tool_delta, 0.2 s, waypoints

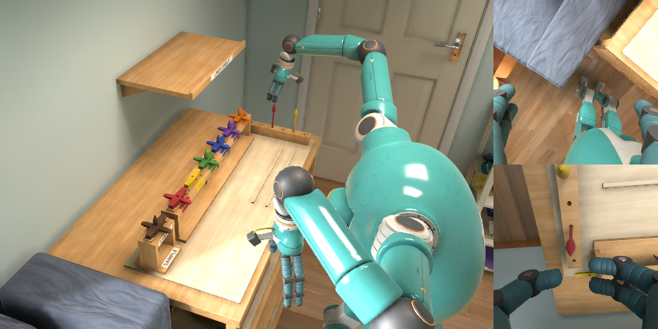R 146 879 1665, -20 98 6, -35 -2 -94, 25, tips 0 -22 130, 12 20 131, -12 20 131. L 110 771 683, 0 100 0, -23 0 97, 126, tips 0 75 145, 12 -74 147, -12 -74 147. Base. Camera 1063, 3 59 81, 100 -4 0

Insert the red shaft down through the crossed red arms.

R503492503501500500500t500500500i500500500m500500500 L500500500 B500500500
